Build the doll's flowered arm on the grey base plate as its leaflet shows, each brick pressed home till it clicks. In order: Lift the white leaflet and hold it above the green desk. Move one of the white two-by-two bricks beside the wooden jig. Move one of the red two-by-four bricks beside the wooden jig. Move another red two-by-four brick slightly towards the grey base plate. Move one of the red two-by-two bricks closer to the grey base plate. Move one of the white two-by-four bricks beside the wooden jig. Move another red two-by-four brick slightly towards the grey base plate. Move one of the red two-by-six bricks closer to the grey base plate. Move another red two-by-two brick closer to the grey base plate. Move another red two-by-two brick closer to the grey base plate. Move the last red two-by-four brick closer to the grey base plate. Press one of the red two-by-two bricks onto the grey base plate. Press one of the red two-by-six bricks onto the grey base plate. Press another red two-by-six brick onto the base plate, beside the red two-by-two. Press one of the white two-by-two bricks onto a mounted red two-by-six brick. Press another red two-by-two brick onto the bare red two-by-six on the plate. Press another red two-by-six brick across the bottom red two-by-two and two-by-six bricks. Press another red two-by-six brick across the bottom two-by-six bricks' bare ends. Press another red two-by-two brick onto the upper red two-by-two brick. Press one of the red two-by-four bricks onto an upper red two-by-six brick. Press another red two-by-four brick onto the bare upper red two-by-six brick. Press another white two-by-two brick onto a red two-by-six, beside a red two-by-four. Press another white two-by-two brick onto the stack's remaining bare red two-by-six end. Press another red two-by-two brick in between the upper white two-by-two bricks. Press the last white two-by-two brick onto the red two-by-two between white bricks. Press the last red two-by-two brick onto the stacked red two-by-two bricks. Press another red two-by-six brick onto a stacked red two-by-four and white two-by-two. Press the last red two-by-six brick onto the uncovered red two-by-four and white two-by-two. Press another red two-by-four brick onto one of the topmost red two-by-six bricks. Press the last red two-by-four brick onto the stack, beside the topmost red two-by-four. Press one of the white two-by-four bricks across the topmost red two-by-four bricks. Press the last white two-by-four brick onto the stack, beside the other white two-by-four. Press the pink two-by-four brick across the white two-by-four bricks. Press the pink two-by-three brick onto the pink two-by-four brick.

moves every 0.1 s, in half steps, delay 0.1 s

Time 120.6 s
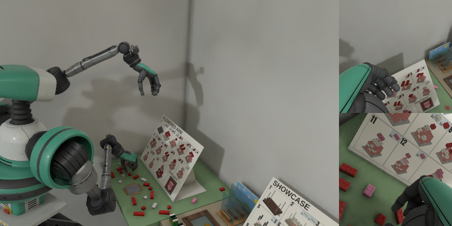C522 R455712555501600500594499534010t515529624i515565625m506543575r490540566l479539559e439684464 L481595537505594465409490460045t515483624i521423625m504423625r487423622l472420609e380584533

R497520505
R500522500
R501522498
R500518500
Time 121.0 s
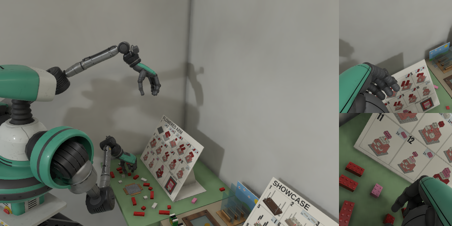C522 R455716556501600500594498534010t515529624i515565625m506543575r490540566l479539559e438684464 L481595537505594465409490460045t515483624i521423625m504423625r487423622l472420609e380584533

R500510500
R500504500
hold
hold
Rt500505500i500495500
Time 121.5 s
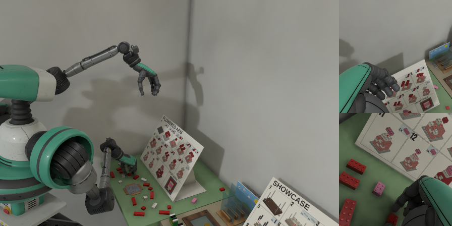C522 R455718556501600501594498534010t515529624i515565625m506543575r490540566l479539559e438684463 L481594537505594465409490460045t515483624i521423625m504423625r487423622l472420609e380584533

hold
Ri501494500
Rt500505500i501494500
Rt500502499i500498499
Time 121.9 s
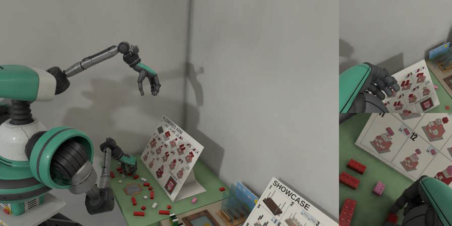C522 R455718557501600501594498534005t515532625i516560626m506543575r490540566l479539559e438684464 L481594537505594465409490460045t515483624i521423625m504423625r487423622l472420609e380584533

Rt501506498i501494498m500500499r500500499l500500499
Rt501511496i501491496m500500497r501500497l500500497
Rt502513496i502489496
R501502498t501512497m500500497r500500497
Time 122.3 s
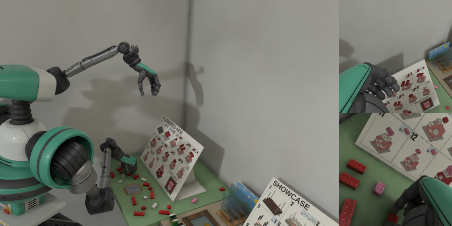C522 R455718557501600501594498534004t515533624i516559625m506544572r490540563l479539557e438684464 L481595537505594465409490460045t515483624i521423625m504423625r487423622l472420609e380584533

Rm500500497r500500497l501501498
R501500498m500500497l501501498
R501486498500498500500m500500497r500500497l501501498
R501470494m500500497l500500498
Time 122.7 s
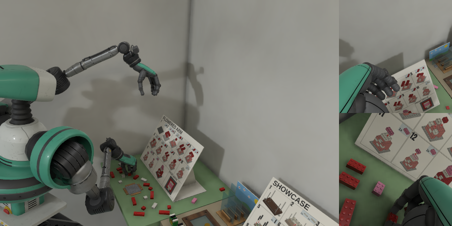C522 R455717556501600501594499535004t515533624i516559625m506544569r490540560l479540555e438684463 L481595538505593465409490460045t515483624i521423625m504423625r487423622l472420609e380584533

R508460472500496500500m500500497r500501497l500500498
R514460441500492500500e527512451
R521474415500490500500m500500497l500501498e537516422
R526492403500490500500m500500497r499501498e543514405
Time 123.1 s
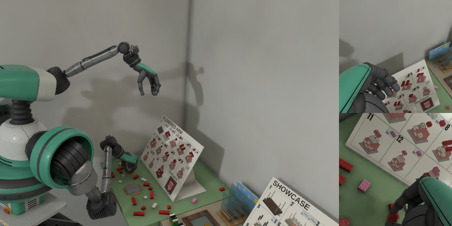C522 R458709546501600501592498539004t515533624i516559625m506544566r491541558l479541552e443687454 L481594538505593465409490460045t515483624i521423625m504423625r487423622l472420609e380584533

R524508409500490500500e536508405
R518518427500492500500m500501498r500501499l500501499e524502417
R511524455
R506526478498498499500r500502499
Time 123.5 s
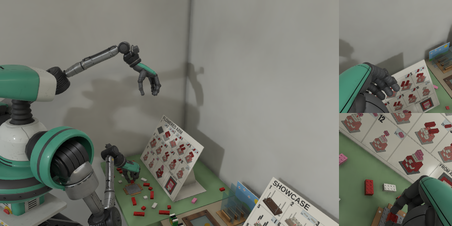C522 R462713530501600502590498544004t515533624i516559625m507545563r490542556l478542551e449688437 L481594537505594465409490460045t515483624i521423625m504423625r487423622l472420609e380584533

R502516492498498499500
R499506497
hold
hold
R493502503499498502500
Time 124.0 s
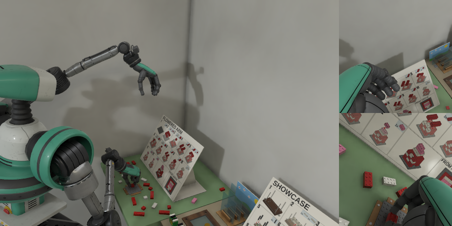C522 R462715529502600501589498545004t515533624i516559625m507545563r490543555l478542551e449688435 L481595537505593465409490460045t515483624i521423625m504423625r487423622l472420609e380584533

R490506508499496502500
R491506507
R496504502
R500504500
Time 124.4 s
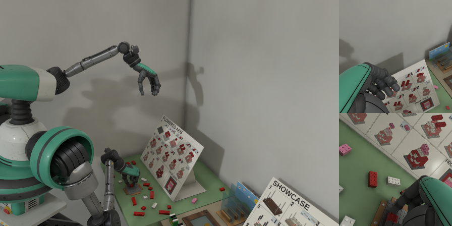C522 R460716530501600500588499547004t515533624i516559625m507545563r490543555l478542551e448688436 L481595538505593465409490460045t515483624i521423625m504423625r487423622l472420609e380584533

R501506498
R503504499
R505502503
R507502504
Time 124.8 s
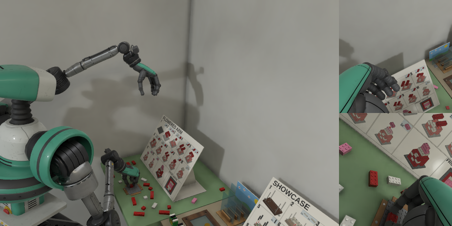C522 R461716530501600500588499547004t515533624i516559625m507545563r490543555l478542551e448688436 L481594537505594465409490460045t515483624i521423625m504423625r487423622l472420609e380584533

R507500504t502512496i501490497
hold
hold
hold
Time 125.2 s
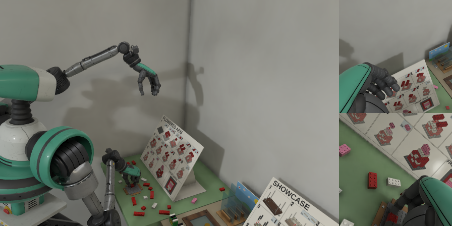C522 R462716531501600500588499547004t515533624i516559625m507545562r490543555l478542551e448688436 L481595537505594465409490460045t515483624i521423625m504423625r487423622l472420609e380584533

R499502497
R498500496
R496500495
R496500495
